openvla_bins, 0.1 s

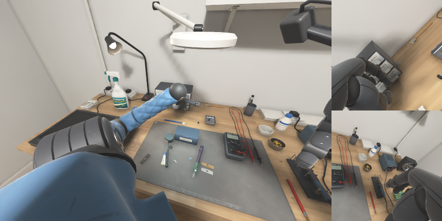R 248 51 194, 0 82 57, 88 -28 39, 96, tips 17 -13 122, 29 106 124, 6 107 125, -18 107 121. L 93 -6 696, -3 69 72, -34 67 -66, 0, tips 20 -54 118, 27 -82 124, 6 -44 75, -13 -40 67. Camera 506, 0 -82 -58

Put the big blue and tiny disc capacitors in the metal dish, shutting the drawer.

128 128 128 128 128 128 255 128 128 128 128 128 128 128 128 128 128 128 128 109 128 126 131 125 124 0 128 128 128 128 128 128 128 128 128 128 128 128
